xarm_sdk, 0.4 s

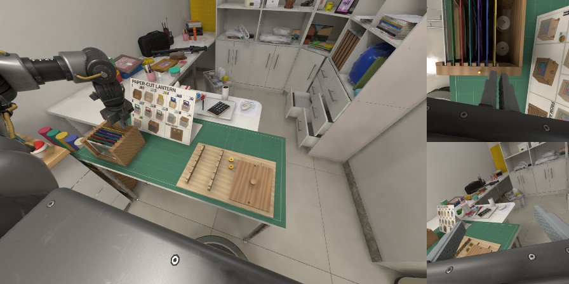R 412 -439 383, 83 56 -7, 54 -83 -15, 110. L 463 575 191, 6 29 -96, 98 -19 0, 6. Base. Head 18 49. Camera 124 24 644, 62 20 -76, 31 -95 0
right.set_servo_cartesian([412.3, -439.3, 382.7, -115.4, -80.6, -31.1])
right.set_gripper_position(850)
left.set_servo_cartesian([463.0, 574.6, 191.1, 179.8, -17.0, 78.8])
left.set_gripper_position(45)
base.move(0.0, 0.0, 0.0)
head.move(18.2, 49.3)

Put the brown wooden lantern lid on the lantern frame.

right.set_servo_cartesian([411.5, -439.6, 383.6, -115.4, -80.6, -31.1])
left.set_servo_cartesian([463.4, 574.4, 191.3, 179.9, -17.1, 78.9])
left.set_gripper_position(61)
base.move(0.1, 0.0, -11.6)
head.move(18.1, 49.3)
